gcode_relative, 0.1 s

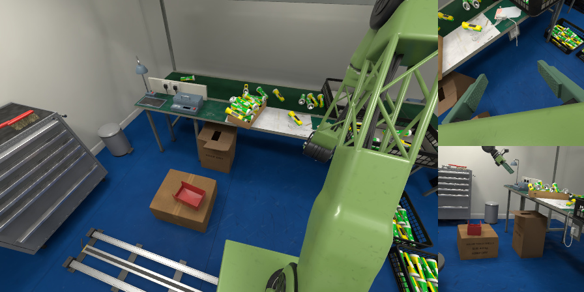R 700 -160 995, 66 -34 -66, -47 -88 -1, 104. Base. Camera 18 212 1647, 67 15 -73, 22 -98 0

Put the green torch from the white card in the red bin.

M100 (base) -3.1 -27.2 0.8
